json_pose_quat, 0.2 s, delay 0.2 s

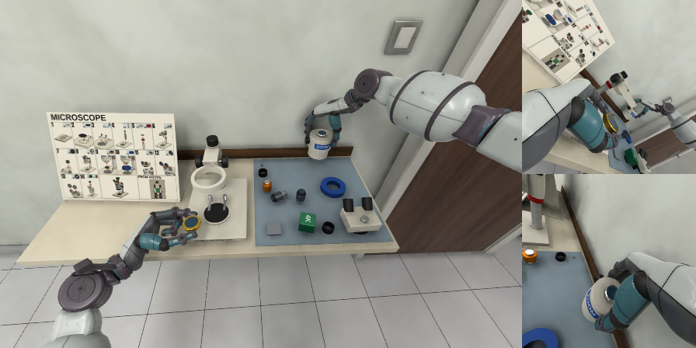R 932 -267 881, 1 0 -100, 72 69 0, 79, tips 22 6 154, 34 105 154, 9 105 154. L 587 167 848, 16 -99 -1, -99 -16 0, 26, tips 22 -25 153, 22 -87 155, 9 -56 79. Base. Head -3 43. Camera 232 -4 1352, 73 -4 -68, -5 -100 0
{"right": {"position": [0.932, -0.267, 0.881], "rotation": [0.003, 0.393, 0.920, 0.001], "gripper": 0.079, "thumb": [0.022, 0.006, 0.154], "index": [0.034, 0.105, 0.154], "middle": [0.009, 0.105, 0.154]}, "left": {"position": [0.587, 0.167, 0.848], "rotation": [0.457, 0.540, -0.460, 0.537], "gripper": 0.026, "thumb": [0.022, -0.025, 0.153], "index": [0.022, -0.087, 0.155], "middle": [0.009, -0.056, 0.079]}, "base": [0.000, 0.000, 0.000], "head": [-0.052, 0.747]}

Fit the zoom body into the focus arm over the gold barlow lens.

{"right": {"position": [0.932, -0.267, 0.886], "rotation": [-0.002, 0.393, 0.920, 0.000], "gripper": 0.064, "thumb": [0.023, 0.039, 0.151], "index": [0.033, 0.088, 0.153], "middle": [0.008, 0.089, 0.151]}, "left": {"position": [0.587, 0.167, 0.849], "gripper": 0.011, "thumb": [0.023, -0.035, 0.151], "index": [0.023, -0.077, 0.153], "middle": [0.009, -0.055, 0.080]}}
